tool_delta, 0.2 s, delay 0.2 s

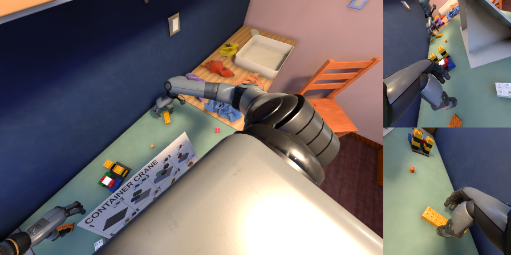R -161 680 505, -2 100 0, -97 -2 -25, 56, tips 17 11 124, 27 83 125, 6 83 125, -13 40 66. L -455 642 -39, 0 100 0, -39 0 -92, 50, tips 17 -13 124, 27 -80 125, 6 -80 124, -13 -40 66. Base. Camera 737, 0 86 51, 100 0 0

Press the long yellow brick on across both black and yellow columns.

R500500503500500500500t500500500i500500500m500500500r500501499 L500500500t500500500i500500500m500500500r500500500 B500500500
